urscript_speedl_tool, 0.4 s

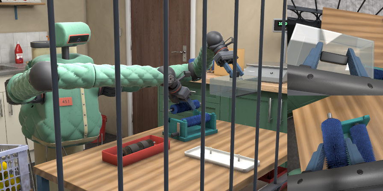R 197 402 1757, 53 73 44, 64 0 -77, 43. L 425 270 1834, 44 72 -54, -78 0 -63, 52. Base. Camera 522, 0 20 98, 100 1 0

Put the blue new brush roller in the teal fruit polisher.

speedl(in_tool([-0.049, 0.000, 0.054, -0.01, 0.00, 0.02]), a=5) # right
rq_move(178) # right
speedl(in_tool([0.000, 0.000, 0.000, 0.00, 0.00, 0.00]), a=5) # left
rq_move(158) # left
set_base([0.000, 0.000, 0.000])
